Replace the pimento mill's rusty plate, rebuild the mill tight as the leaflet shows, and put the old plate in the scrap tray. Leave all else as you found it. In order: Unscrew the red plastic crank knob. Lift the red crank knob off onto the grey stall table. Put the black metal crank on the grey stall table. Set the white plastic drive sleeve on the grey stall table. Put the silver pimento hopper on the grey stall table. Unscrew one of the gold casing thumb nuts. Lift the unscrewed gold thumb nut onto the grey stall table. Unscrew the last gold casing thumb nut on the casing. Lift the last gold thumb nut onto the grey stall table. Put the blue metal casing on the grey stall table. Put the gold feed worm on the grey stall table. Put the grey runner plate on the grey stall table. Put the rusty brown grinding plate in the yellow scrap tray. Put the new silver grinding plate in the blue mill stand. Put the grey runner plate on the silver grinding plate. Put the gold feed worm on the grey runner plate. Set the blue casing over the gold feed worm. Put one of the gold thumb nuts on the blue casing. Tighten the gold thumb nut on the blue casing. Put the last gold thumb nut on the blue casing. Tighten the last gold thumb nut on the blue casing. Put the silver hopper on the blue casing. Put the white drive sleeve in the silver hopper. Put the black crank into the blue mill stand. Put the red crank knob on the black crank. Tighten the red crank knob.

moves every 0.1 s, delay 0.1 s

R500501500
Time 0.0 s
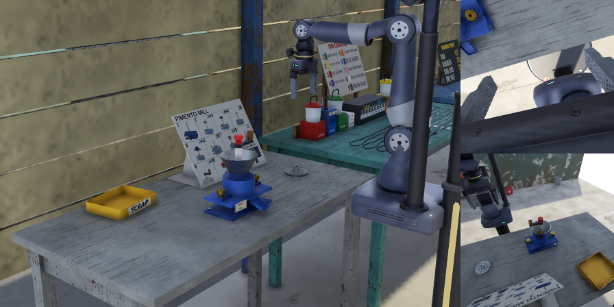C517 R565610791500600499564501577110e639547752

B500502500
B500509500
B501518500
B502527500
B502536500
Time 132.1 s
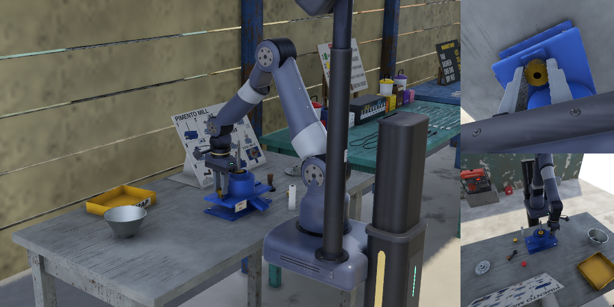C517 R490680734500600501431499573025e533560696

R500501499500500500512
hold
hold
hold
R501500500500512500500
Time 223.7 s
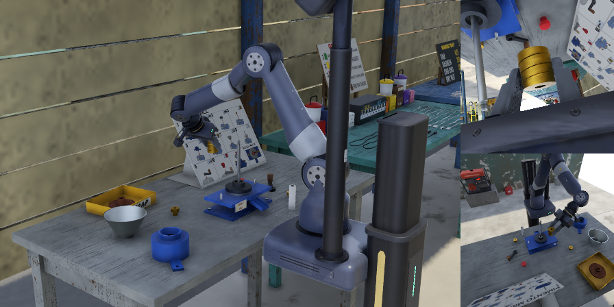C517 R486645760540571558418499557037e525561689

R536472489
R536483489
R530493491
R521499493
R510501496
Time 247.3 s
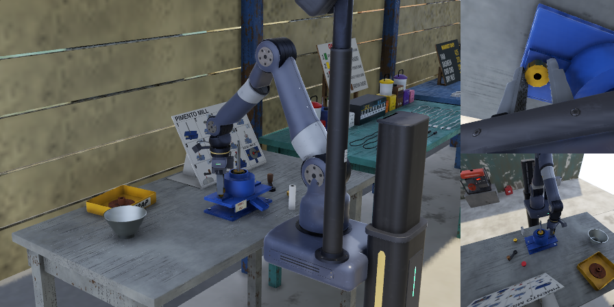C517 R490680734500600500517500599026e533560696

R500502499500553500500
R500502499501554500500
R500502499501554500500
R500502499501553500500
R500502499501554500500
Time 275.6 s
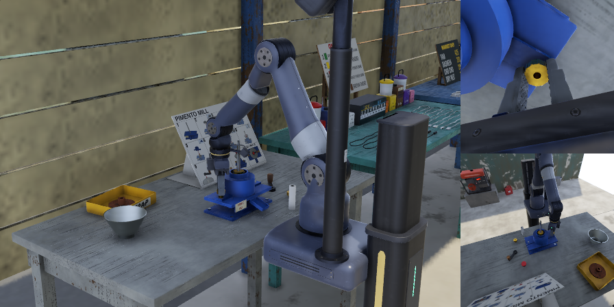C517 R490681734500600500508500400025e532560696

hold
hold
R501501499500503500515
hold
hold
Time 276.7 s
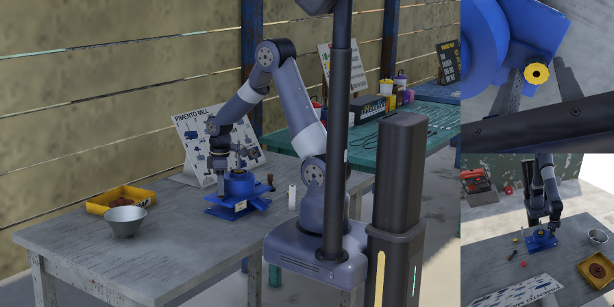C517 R490679734500600500501500400040e533560696

R501466501500498500506
R505457504500490500500
R510451507500480500500
R514449509500470500500
R517452511500462500500
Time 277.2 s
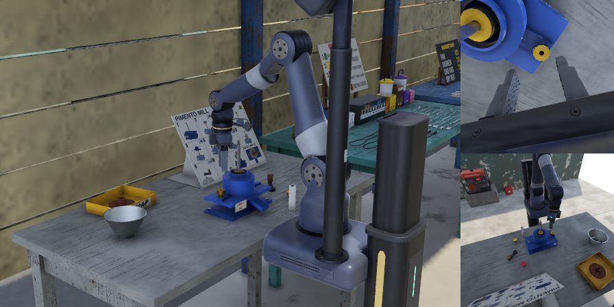C517 R493656736500600500523500403046e543554687

R519456512499458499500
R520462513499458499500
R522467515500457499500
R524472516500458499500
R528480518500458499500
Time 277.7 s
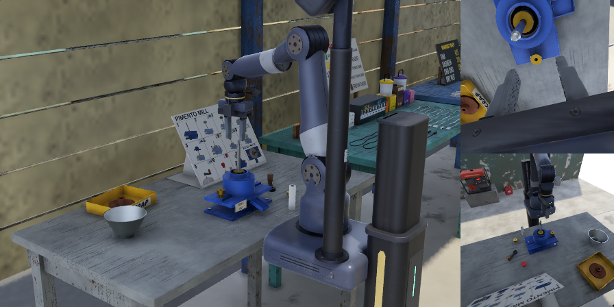C517 R504634743500600500585500448046e554550681

R532488520500458500500
R533501521499457500500
R533514521499456499500
R531526520500457499500
R530532519501458500500
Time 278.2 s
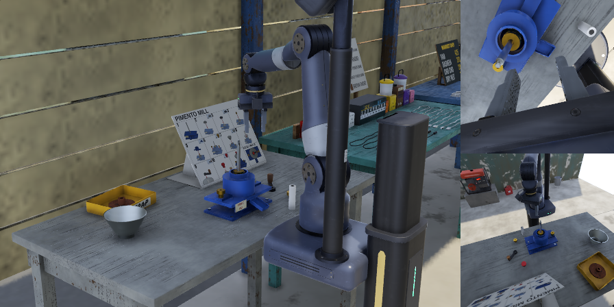C517 R521634754500600500597500525046e558549683

R528539518500460500500
R527543517500464499500
R527547517501475499500
R526546515501488500500
R526546515500495500500
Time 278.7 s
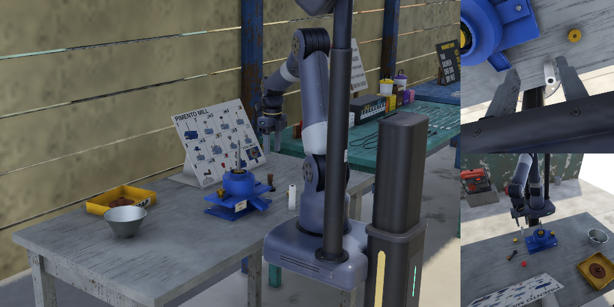C517 R536656764500600500565500576046e558553694

R525545516
R526545517
R526541516
R522531513
R515521509
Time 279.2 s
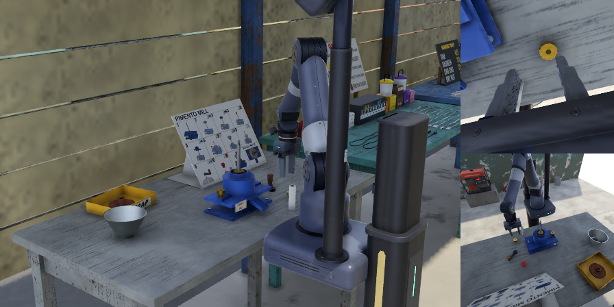C517 R550680773500600499563501578046e559561713

R508511505
hold
hold
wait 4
R499501500
hold
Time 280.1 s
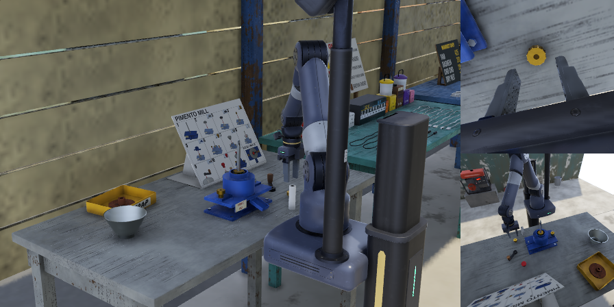C517 R553683775500600500563500578046e561564717

R500501499
hold
R500503500
R500513500
R500524499
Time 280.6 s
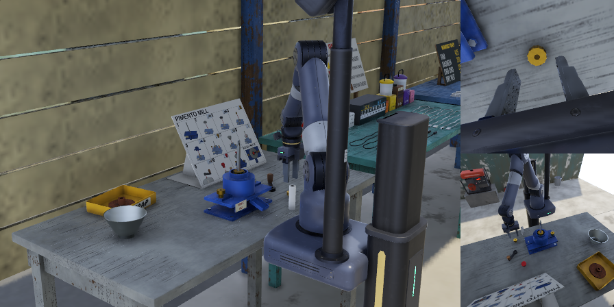C517 R553684775500600500563500578046e561564717

R500528499
R500526499
R501520499
R501513499
R500507499
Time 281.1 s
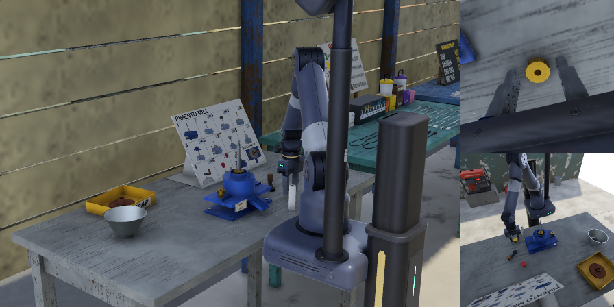C517 R553696774500600500563500578046e560571725

hold
hold
R500501500500500500460
R500501500500500500460
R500500500500500500460
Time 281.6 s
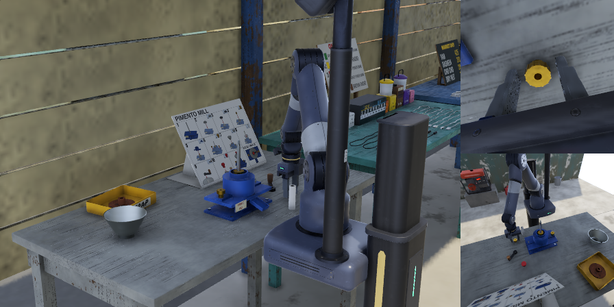C517 R553698774500600500563500578041e559571726

R500500500500500500464
hold
hold
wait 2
R500495499
R500488499500498500500
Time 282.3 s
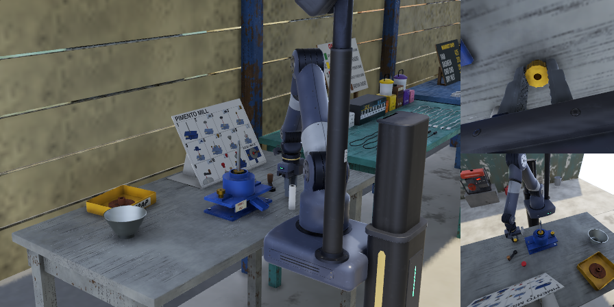C517 R553698774500600500563500578025e559571726

R496479499500487500500
R492473500500475500500
R489474499500466500500
R487480499500462500500
R486484499500461500500
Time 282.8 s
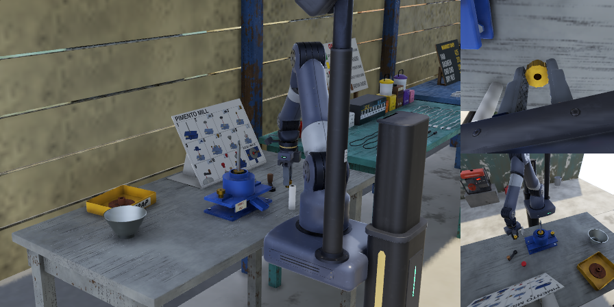C517 R549686774500600500527500596025e559566719

R487486499500460500500
R486487498499460500500
R486488498500461500500
R486490498500461500500
R485491498500460500500
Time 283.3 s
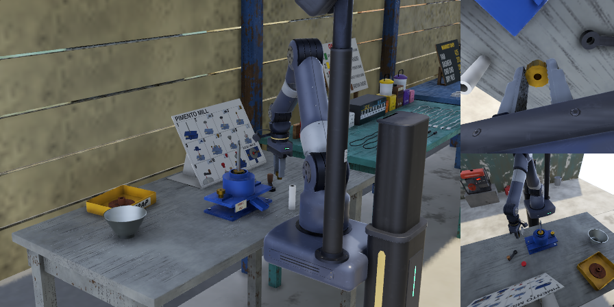C517 R541678773500600500454500589025e556563714

R484492499500460500500
R483493499500460500500
R482495498500461500500
R480497497500461500500
R477500498500460500500
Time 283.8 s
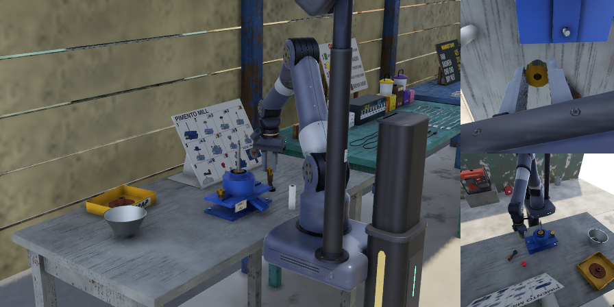C517 R532674772500600500406500534025e553562711

R476503498499462500500
R478506498499472500500
R482507497500483501500
R490504498500492501500
hold
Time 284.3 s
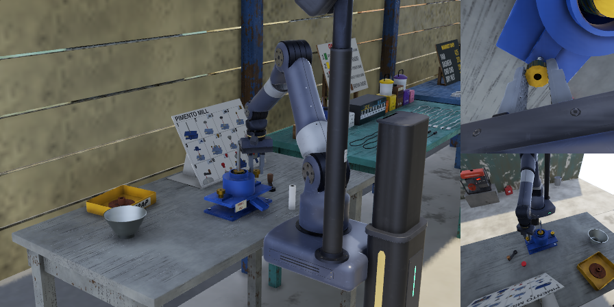C517 R521676771500600500402500482025e547564712

hold
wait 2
R500506500501500500500
R500511500
R500511500
R500507500
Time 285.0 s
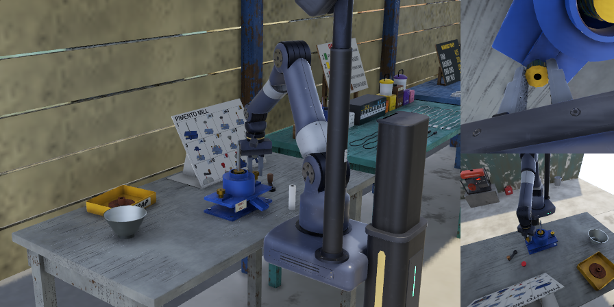C517 R520679771500600500402500481025e546564713

hold
hold
R500503500500522500500
R500503500500545500500
R500503500500554500500
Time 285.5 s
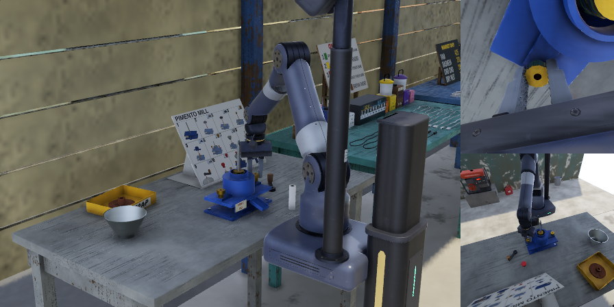C517 R520680771500600500400500494025e546565714

R501503499500555500500
R501503499500554500500
R501503499500554500500
R501503499500554500500
R501503499500555500500
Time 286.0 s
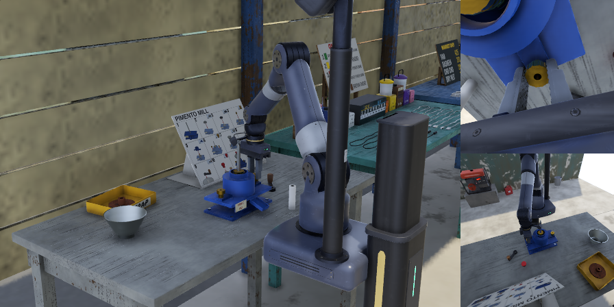C517 R520680771500600500441500581025e546565714

R501502499500554500500
R502502498500554500500
R502502498500554500500
R502502498500554500500
R502502498500554500500
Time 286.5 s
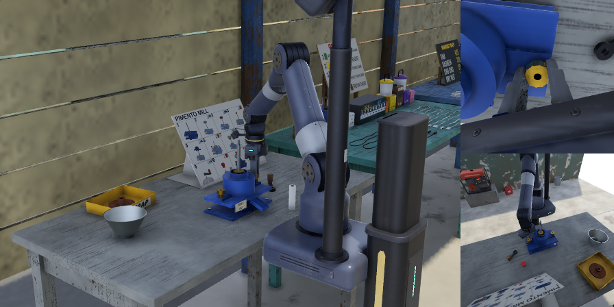C517 R520680771500600500538500593025e546565714

R501502497500555500500
R501502497500554500500
R501502497500551500500
R501502497500532500500
R501502497500511500500
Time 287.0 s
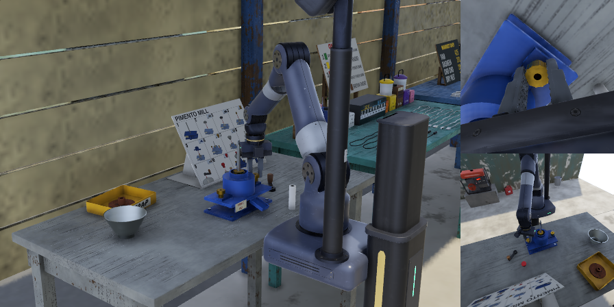C517 R520680772500600500598501519025e546565714

hold
hold
R501502497500501499512
hold
hold
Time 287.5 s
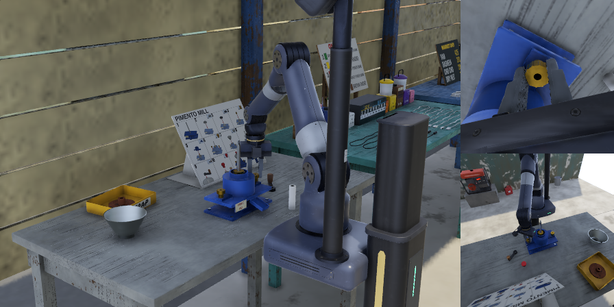C517 R520680771500600499600500509028e546565714

hold
R500500500500487500500
R500500500500465500500
R500500500500451500500
R500501500500447500500
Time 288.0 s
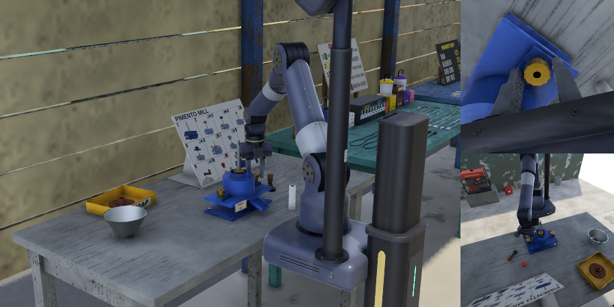C517 R520680771500600500594500533037e545565714

R500501500500445500500
R500501500499446500500
R501500500499446500500
R501500500500445500500
R500500500500445500500
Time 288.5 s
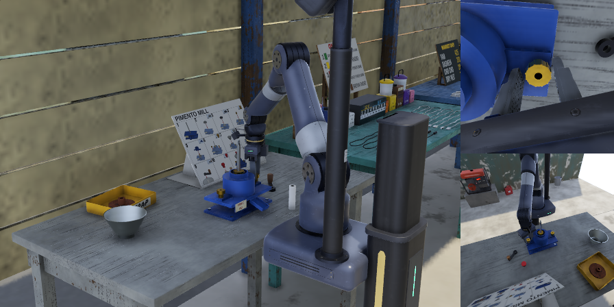C517 R520680771500600499522500598037e546565714

R500501500500445500500
R500501501500445500500
R500500500500445500500
R500500500500446500500
R500500500500445500500
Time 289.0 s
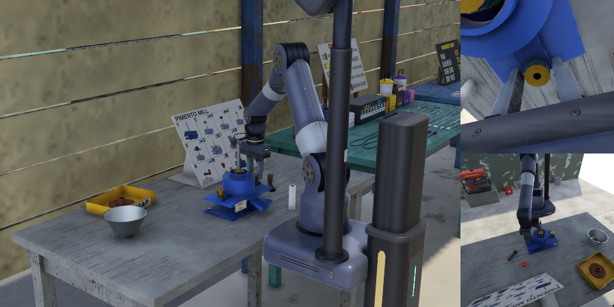C517 R520680771500600500427500568037e546565714

R500501500500458500463
R500501500500479500500
hold
hold
hold
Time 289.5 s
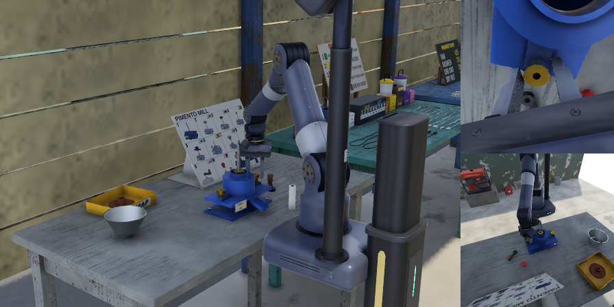C517 R520680771500600500401500515037e546565714

hold
hold
hold
R500500500500513500500
R500500500500535500500
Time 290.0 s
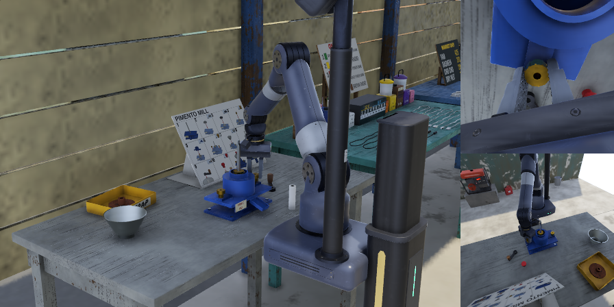C517 R520680771500600500401500515026e546565714

R500500500500550500500
R500500500500553500500
R500500500501554500500
R500500500501554500500
R500500500500554500500
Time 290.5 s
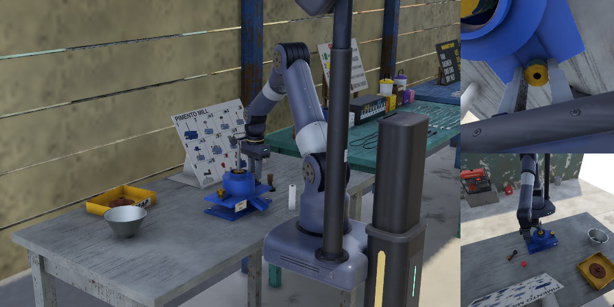C517 R520680771500600500447500585026e546565714

R500500500501554500500
R500500500501555500500
R500500500501555500500
R500500500501555500500
R500500500501555500500
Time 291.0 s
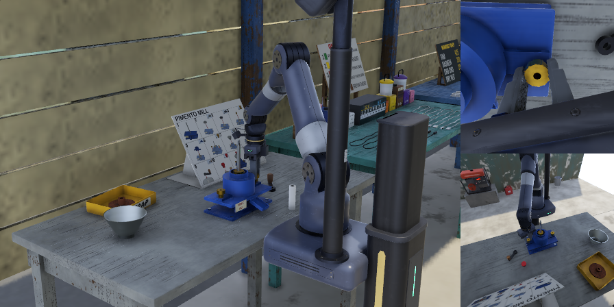C517 R520680771500600499545501589026e546565715

R500500500501556500500
R500501500501555500500
R500500500501542499500
R500500500500521499500
hold
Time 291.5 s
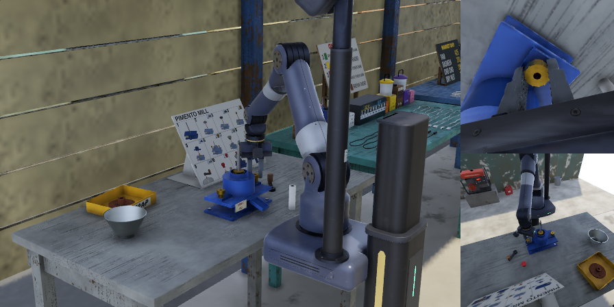C517 R520680771499600499599501514026e546565715

hold
R500500500501500499511
hold
hold
hold
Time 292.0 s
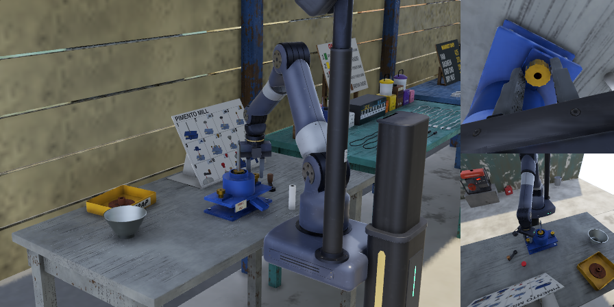C517 R520680771500600500600500509037e546565714

R501501500499496500500
R501501500499477500500
R500501499500456500500
R500501499500446500500
R500501500500445500500
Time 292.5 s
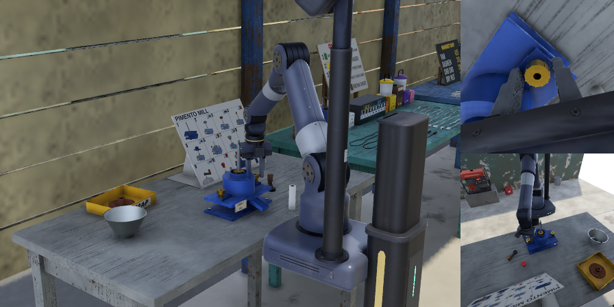C517 R520680771500600500591500542037e545565715

R501501500500446500500
R501500500500446500500
R500500500500445500500
R500501500500445500500
R500501500500445499500
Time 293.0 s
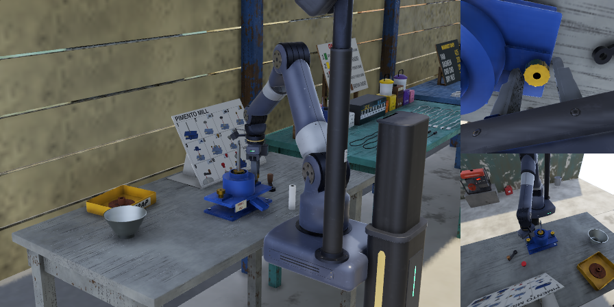C517 R520680771500600500511500599037e546565714

R500500500500445499500
R500500499499445500500
R501501500499446500500
R501501500500446500500
R500500500500450500463
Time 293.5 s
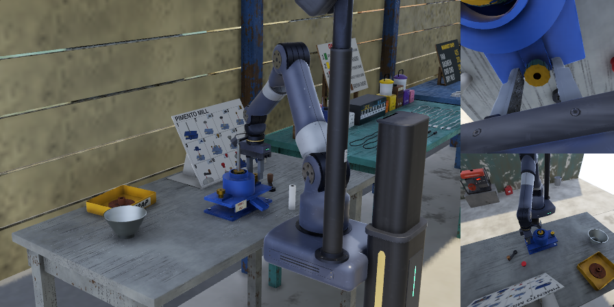C517 R520680771500600500420500560037e545566715

R500500499500468500500
R500501500500489500500
hold
R500501500500504500500
R500501500500523500500
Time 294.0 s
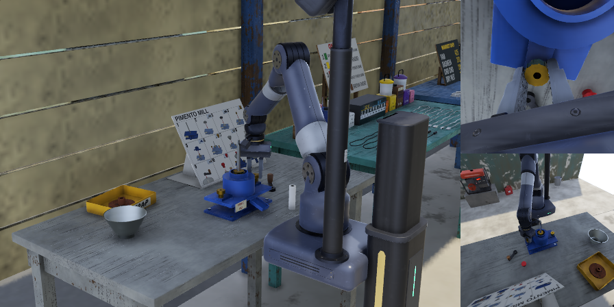C517 R520680771500600500401500515027e545565714

R500501500501543500500
R500501500501553500500
R500501500501555500500
R500501500501555500500
R500501500501555500500
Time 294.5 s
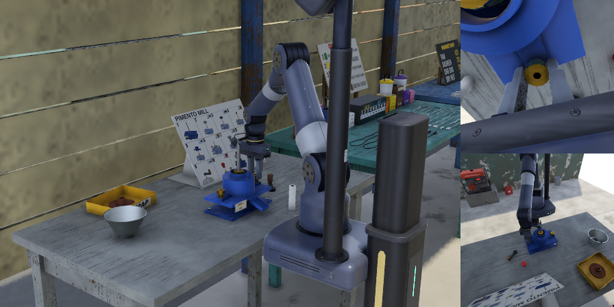C517 R520680771500600500437501578027e545565715

R500501500501555500500
R500501500501555500500
R500501500501555500500
R500501500501555500500
R500501500501556499500
